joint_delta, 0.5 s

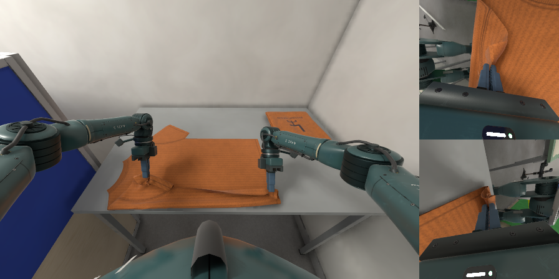R joints 69 25 -96 49 -77 106 -65, 429 -237 50, -69 0 -72, -72 0 69, 4. L joints 80 27 -110 53 -69 95 -66, 476 252 77, -53 0 -85, 85 0 -53, 3. Torso joints 435. Base. Head 0 42. Camera 113 0 590, 74 0 -67, 0 -100 0

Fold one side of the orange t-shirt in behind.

R496483498464499508483497 L492478501455499505478497 B500500500
